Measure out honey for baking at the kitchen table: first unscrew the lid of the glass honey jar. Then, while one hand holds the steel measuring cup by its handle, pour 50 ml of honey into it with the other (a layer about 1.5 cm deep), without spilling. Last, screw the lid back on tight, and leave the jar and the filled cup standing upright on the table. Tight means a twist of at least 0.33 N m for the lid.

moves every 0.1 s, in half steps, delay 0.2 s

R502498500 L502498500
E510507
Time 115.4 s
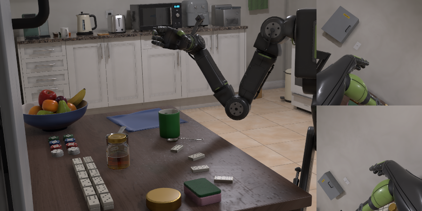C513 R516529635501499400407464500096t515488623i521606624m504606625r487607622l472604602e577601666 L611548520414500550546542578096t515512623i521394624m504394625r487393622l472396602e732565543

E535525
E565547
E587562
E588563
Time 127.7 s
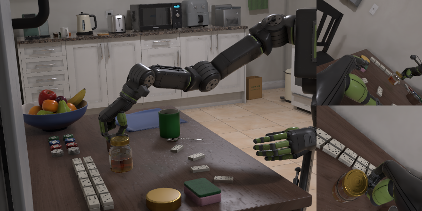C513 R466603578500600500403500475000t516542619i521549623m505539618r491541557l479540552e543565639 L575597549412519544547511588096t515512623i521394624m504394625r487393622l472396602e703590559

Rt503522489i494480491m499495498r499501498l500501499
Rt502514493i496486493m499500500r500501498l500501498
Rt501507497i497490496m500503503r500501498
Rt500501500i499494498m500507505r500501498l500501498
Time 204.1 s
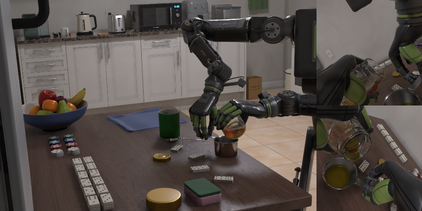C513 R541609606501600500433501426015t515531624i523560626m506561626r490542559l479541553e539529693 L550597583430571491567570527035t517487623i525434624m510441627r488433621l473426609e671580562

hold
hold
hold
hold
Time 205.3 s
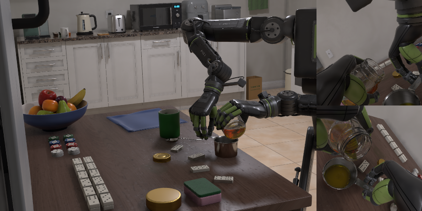C513 R541609606501600500433501426015t515531624i523560626m506561626r490542559l479541553e539529693 L550597583430571491567570527035t517487623i525434624m510441627r488433621l473426609e671580562

hold
hold
hold
hold
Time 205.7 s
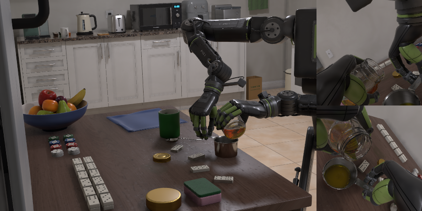C513 R541609606501600500433501426015t515531624i523560626m506561626r490542559l479541553e539529693 L550597583430571491567570527035t517487623i525434624m510441627r488433621l473426609e671580562

hold
hold
hold
Rt502515495i499492497m499493497l500500501 Le492488492
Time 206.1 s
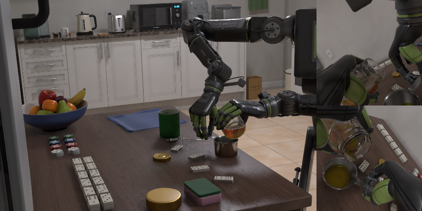C513 R541609606501600500433501426015t515531624i523560626m506561626r490542559l479541553e539529693 L550597583430571491567570527035t517487623i525434624m510441627r488433621l473426609e671580562

Rt504529488i498485494m499486493 Le485464476
Rt506542478i496478490m499480489r500500499l500500499 Le478444466
Rt506542478i496477490m499480489r500501498 L503496499e473434466
Rt506541478i498476489m500479489l500501498 Le471430472
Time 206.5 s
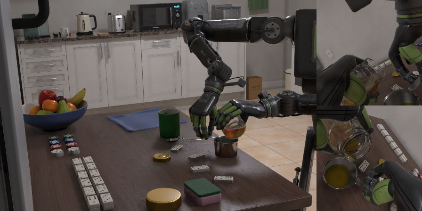C513 R541609606501600500433501426013t515532624i524560625m506560625r490542559l479541554e539529693 L550597583430571491567570526035t517487623i525434624m510441627r488433621l473426609e670577559

Rt504526484i502481491m500490495r499501498l500501498 L503496499e469428477
Ri500479490 Le465426485
Rt498490506i504499501m501508508r500498509l501497508 Le468438492
Rt498491506i502498501m501507508
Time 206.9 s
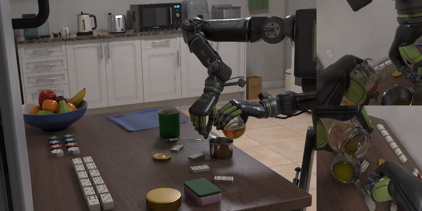C513 R540609606501600500433501426000t517550618i521556624m505543617r490543557l478542552e539529693 L550597583429570491567570526035t517487623i525434624m510441627r488433621l473426609e664563553

Rt497493505i501497500
Rt497497503i500494500l500500502
Rt498500500i499497499m500502501r500500499l500501499
R500494500t498499500i499498499r500500498l500500498 L504496502502500501500
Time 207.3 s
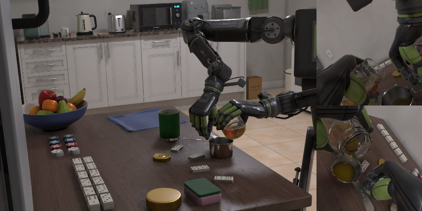C513 R541609606501600500433501426000t518544623i524555626m506548624r490540566l479539560e539529693 L550597583430571492567570526035t517487623i525434624m510441627r488433621l473426609e661555552

R493480497500496500500t497488501i501510500m501513503l500500499 L504496502510500502500e510522502
R486466492500492500500t497469503i501520502m502532504r500500501 L503498503523500503500e522544505
R481466489500486500500t498462501i501533500m502541501l500500501 L503498503531500505500e528560510
R477474488500480500500t500468499i499525499m499531499 L502498501534500507500e530564516
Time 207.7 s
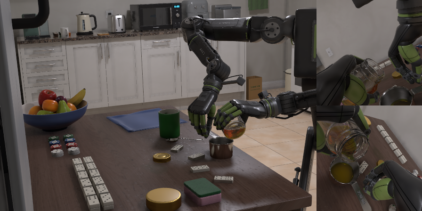C513 R539606606501600500434501425003t516539624i524559626m507555625r490540564l479539558e539528693 L550597583429570495566569530035t517487623i525434624m510441627r488433621l473426609e662557552

R473484486500478500500i499519498m498517498 L503500497538500508500
R472492485500478500500t500492499 L504498495537500510500
R470498484498478499500 L505498489538500508500
R466498483498478499500 L507498484538500508500
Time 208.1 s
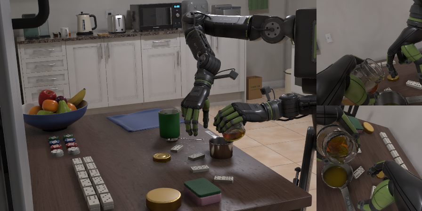C513 R534602603501600501446501416073t515503625i524590626m506591626r490540566l478539559e539523694 L550597584426566514563561548035t516487623i525434624m510442627r488433621l473426609e669570554

R465498480499478502500 L507500479538500508500
R463498479499478502500 L507500479536500507500
R462498481500478500500 L508498477536500507500
R461498480500478500500 L505498474538498508500
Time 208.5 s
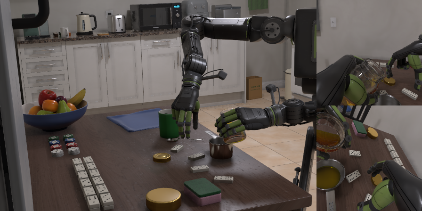C513 R526602599501600500460501408076t515501625i524592626m506592625r490540566l478539559e539526693 L550597581422555531560549564035t516487623i525434624m510442627r488433621l473426609e674576555

R462498481499478502500 L502500466537496510500
R462500481499478502500 L500504456535492509500
R462502481500478500500 L496504450535490509500
R463504479500478500500 L493504447535490511500
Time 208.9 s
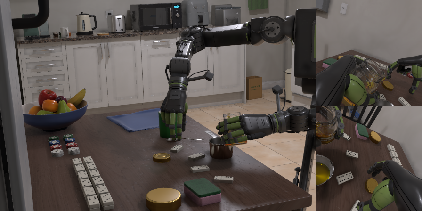C513 R517603595501600500475500403076t515501625i524592626m506592625r490540566l478539559e538537691 L550597574418539543555532577035t516487623i525434624m510442627r488433621l473426609e678582559

R463508479499478502500 L494514449531490509500
R464512482499478502500 L497528457527492508500
R468516484499480502500 L500544476515494505500
R473520486499480502500 L502554490506498501500
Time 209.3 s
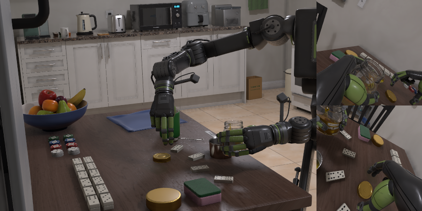C513 R508605590501600500492500400076t515501625i524592626m506592625r490540566l478539559e538550684 L548600563413523544548515586035t516487623i525434624m510441627r488433621l473425609e678588566

R484524491500484500500 L503548499
R493522497500490500500 L502532501
R498512499499494502500 L503516503500498500500
hold
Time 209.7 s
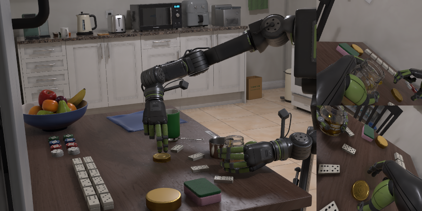C513 R503610587502600500505500400076t515501625i524592626m506592625r490540566l478539559e538558675 L548611561413519545547511588035t516487623i525434624m510441627r488433621l473425609e675594578

hold
hold
R502498501
hold
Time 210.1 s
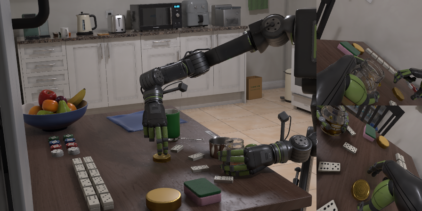C513 R502611587501600500507500400076t515501625i524592626m506592625r490540566l478539559e539559674 L548612561412519544546511588035t516487623i525434624m510441627r488433621l473425609e674595581

hold
hold
hold
hold
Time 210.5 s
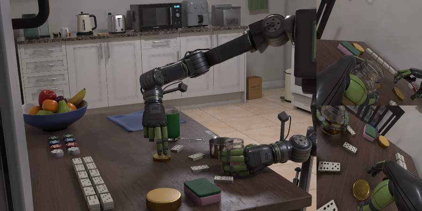C513 R502611587501600500506500400076t515501625i524592626m506592625r490540566l478539559e539559674 L548612561412519544546511588035t516487623i525434624m510441627r488433621l473425609e674595581

hold
hold
hold
hold
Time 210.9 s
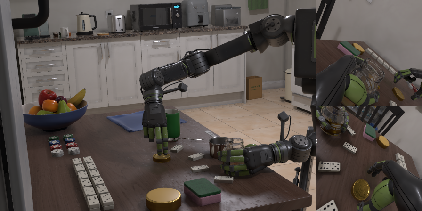C513 R502611587501600500506500400076t515501625i524592626m506592625r490540566l478539559e539559674 L548612561412519544546511588035t516487623i525434624m510441627r488433621l473425609e674595581

hold
hold
hold
hold
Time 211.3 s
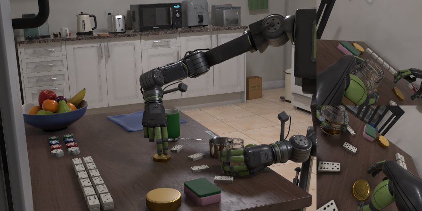C513 R502611587501600500506500400076t515501625i524592626m506592625r490540566l478539559e539559674 L548612561412519544546511588035t516487623i525434624m510441627r488433621l473425609e674595581

hold
hold
hold
hold
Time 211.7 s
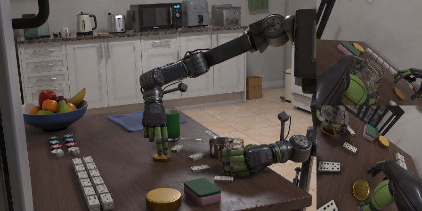C513 R502611587501600500506500400076t515501625i524592626m506592625r490540566l478539559e539559674 L548612561412519544546511588035t516487623i525434624m510441627r488433621l473425609e674595581

hold
R502514501
R499530502
R501534503
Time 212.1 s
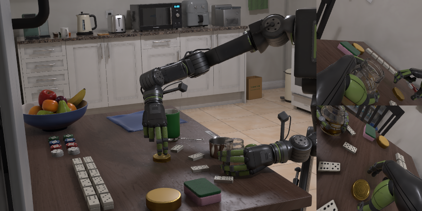C513 R502612587501600500506500400076t515501625i524592626m506592625r490540566l478539559e539559674 L548612561412519544546511588035t516487623i525434624m510441627r488433621l473425609e674595581

R502528501
R504516500
hold
R502496501
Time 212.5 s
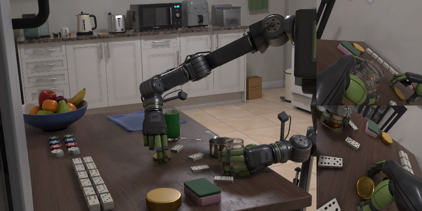C513 R502619587501600500506500400076t515501625i524592626m506592625r490540566l478539559e540562673 L548612561412519544546511588035t517487623i525434624m510441627r488433621l473425609e674595581

hold
L502498501
hold
R502496501
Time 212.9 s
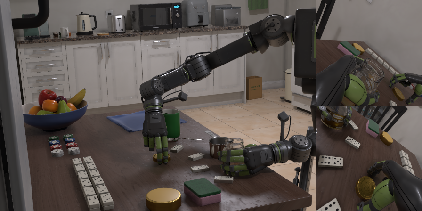C513 R502619587501600500506500400076t515501625i524592626m506592625r490540566l478539559e540563672 L548612561412519544546511588035t517487623i525434624m510441627r488433621l473425609e674595581

hold
R501496503
hold
R502496501
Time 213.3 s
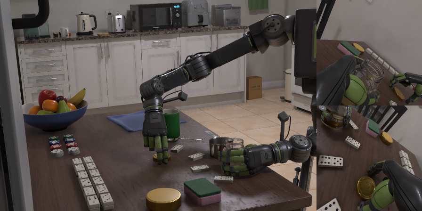C513 R502619587501600500506500400076t515501625i524592626m506592625r490540566l478539559e540563672 L548612561412519544546511588035t517487623i525434624m510441627r488433621l473425609e673595581

hold
Rt500504500i500496500m500495500
hold
Rt500504500m500495500
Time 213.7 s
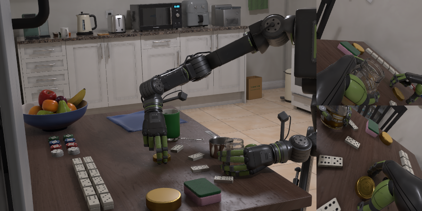C513 R502619588501600500506500400076t515501625i524592626m506592625r490540566l478539559e540563673 L548612561412519544546511588035t517487623i525434624m510441627r488433621l473425609e673595581

Rt500504500i500496500m500495500
Rt500504500i500496500m500495500
Rt500504500i500496500m500495500
Rt500504500i500496500m500495500
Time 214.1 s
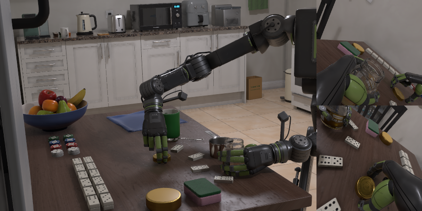C513 R502619588501600500506500400065t515506625i524587626m506586625r490540566l478539559e540563673 L548612561412519544546511588035t517487623i525434624m510441627r488433621l473425609e673595581

Rt500504500i500496500m500495500
Rt500504500i500496500m500495500
Rt500499500i500495500m501500500
Ri500495500
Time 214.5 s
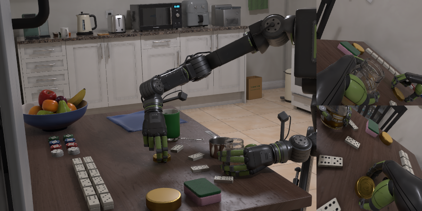C513 R502619588501600500506500400056t515510625i524582626m506580626r490540566l478539559e540563673 L548612561412519544546511588035t517487623i525434624m510441627r488433621l473425609e673595581

Rt500501500i500500499m500499500
Rt500511500i499498500m500495499r500500499
Rt501519498i499495499m499491498r500500497l501500498
Rt501522497i499491499m500489497
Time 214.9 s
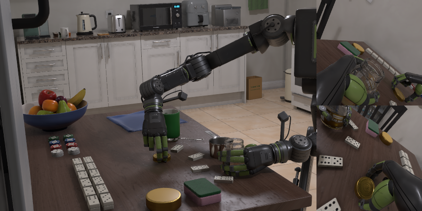C513 R502619588501600500506500400056t515509625i524580625m506580626r490540566l478539559e540563672 L548612561412519544546511588035t517487623i525434624m510441627r488433621l473425609e673595581

Ri499490499r500500497l501501497
Rt501521497i499488499m500488497r500500497
Rl501500498
Rr500500497l500500498
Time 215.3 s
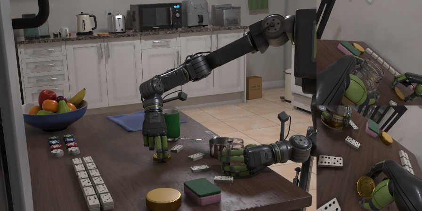C513 R502619588501600500506500400052t515512625i524580625m506579625r490540563l479539557e540563673 L548612561412519544546511588035t517487623i525434624m510441627r488433621l473425609e673595581

Rl500500498
hold
R502484501500496500500r500501497l500501498
R502460501500488500500
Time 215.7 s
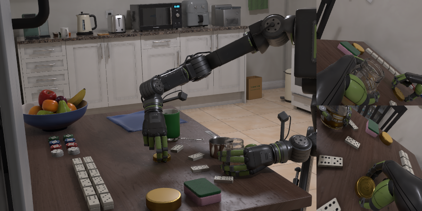C513 R502619588501600500506500400052t515512625i524580626m506578625r490540560l479540554e540563673 L548612561412519544546511588035t517487623i525434624m510441627r488433621l473425609e673595581

R511444496500478500500
R522444490500470500500r499501498l500501499
R533450484500464500500
R542454479500462500500
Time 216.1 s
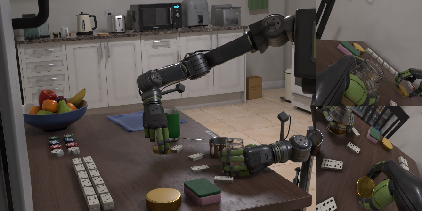C513 R503611587501600500518500402052t515512625i524580626m506578625r490541557l479541552e539561672 L548612561412519544546511588035t517487623i525434624m510441627r488433621l473425609e673595581

R550460476500462500500
R554468472501462498500
R556474472501462498500
R557478471498462499500
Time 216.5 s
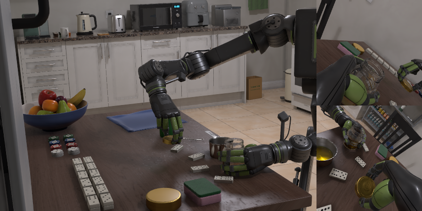C513 R512602582500600500545500410052t515512625i524580626m506578625r490542556l478541552e538560666 L548612561412519544546511588035t517487623i525434624m510441627r488433621l473425609e673595581

R557482471500462500500
R557482471500462500500e502500455
R557480471500464500500e502496455
R559482471501464498500
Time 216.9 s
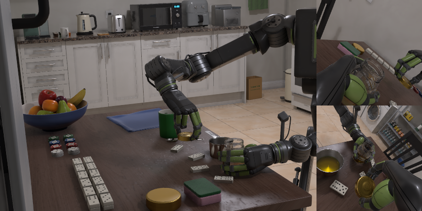C513 R524598575500600500568500427052t515512625i524580626m506578625r490542556l478541552e538561657 L548612561412519544546511588035t517487623i525434624m510441627r488433621l473425609e673595581

R557482471501462498500
R557482471500462500500
R558480469498462499500
R557482471500464500500
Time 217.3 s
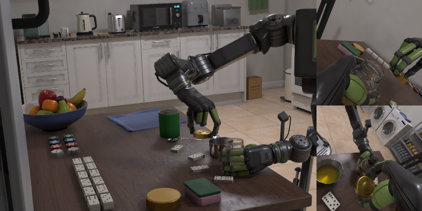C513 R536594569501600500586499449052t515512625i524580626m506578625r490542556l478541552e539560647 L548612561412519544546511588035t517487623i525434624m510441627r488433621l473425609e673595581

R557482471500464500500
R556482472500464500500
R550486476500466500500
R542492479500472500500e512488457
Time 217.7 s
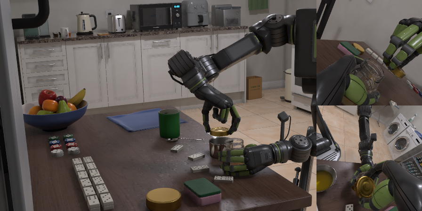C513 R548591562501600500597499475052t515512625i524580626m506578625r490542556l478541552e542560635 L548612561412519544546511588035t517487623i525434624m510441627r488433621l473425609e673595581

R531502485500478500500e505484474
R516516494500482500500e503488484
R507520499498488499500
hold
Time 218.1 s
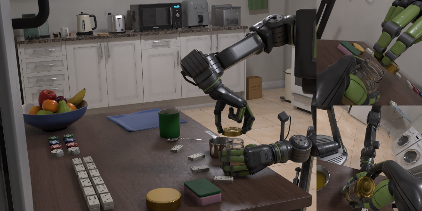C513 R555591558500600500600500495052t515512625i524580626m506578625r490542556l478541552e545557627 L548612561412519544546511588035t517487623i525434624m510441627r488433621l473425609e673595581

hold
hold
R503498499
R504502495
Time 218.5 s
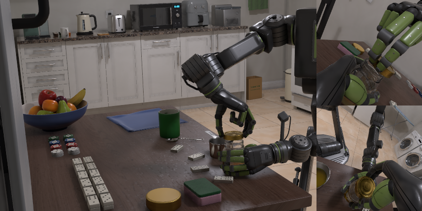C513 R556593558501600500600499498052t515512625i524580626m506578625r490542556l478541552e545557626 L548612561412519544546511588035t517487623i525434624m510441627r488433621l473425609e673595581

R504502491
R503502493
hold
R504502502
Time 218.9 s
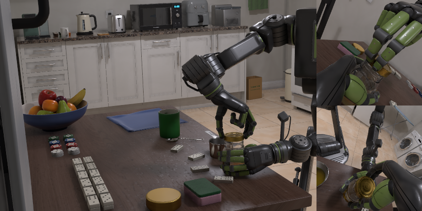C513 R556594557501600500600499498052t515512625i524580626m506578625r490542556l478541552e546557625 L548612561412519544546511588035t517487623i525434624m510441627r488433621l473425609e673595581

R504506502
R502508501
R502506501
R502506501
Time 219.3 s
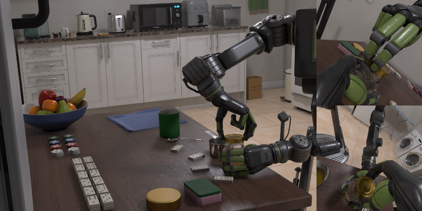C513 R556595556501600500600499498052t515512625i524580626m506578625r490542556l478541552e546558625 L548612561412519544546511588035t517487623i525434624m510441627r488433621l473425609e673595581

R504506502
R504506502
R502506501
R502498501 L502496501500500500500
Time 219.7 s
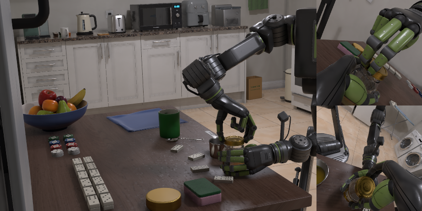C513 R556597556501600500600499498052t515512625i524580626m506578625r490542556l478541552e546558625 L548612561412519544546511588035t517487623i525434624m510441627r488433621l473425609e673595581

hold
hold
hold
hold
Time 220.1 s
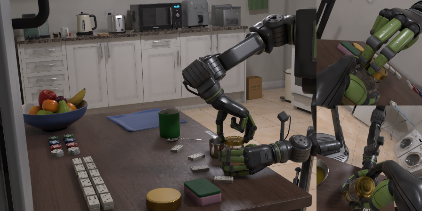C513 R556597556501600500600499498052t515512625i524580626m506578625r490542556l478541552e546559625 L548612561412519544546510588034t517487623i525434624m510442627r488433621l473426609e673594581

hold
hold
Rt500521496m500489498r500501499l500501499
hold
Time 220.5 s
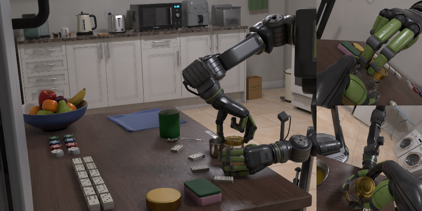C513 R556597556501600500600499498052t515512625i524580626m506578625r490542556l478541552e546559625 L548612561412519544546511588034t517487623i525434624m510441627r488433621l473425609e673595581

R502498501500502500500
R502500501500518500500
R502500501500542500500
R501502503502568501500
